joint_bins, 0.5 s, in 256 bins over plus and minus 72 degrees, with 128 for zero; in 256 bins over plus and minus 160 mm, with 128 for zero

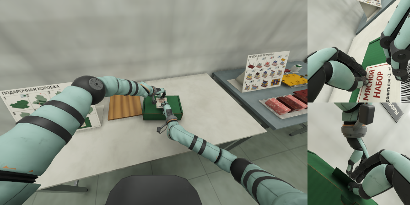R joints 28 27 -52 98 109 55 -99, 544 -61 902, 78 20 -60, 60 4 80, 9, tips 13 27 103, 18 49 104, 4 48 104. L joints 96 16 -124 53 41 7 78, 629 -62 897, 18 -21 -96, -62 74 -28, 2, tips 13 -33 104, 18 -48 105, 4 -48 105. Torso joints 283. Base. Head 0 43. Camera 117 0 1410, 67 0 -74, 0 -100 0

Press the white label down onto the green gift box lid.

128 128 128 128 128 128 128 29 129 129 128 128 128 128 128 128 128 128 128 128 128 128 128 128 33 128 131 128 128 128 128 128 128 128 128 128 128 128 128 128
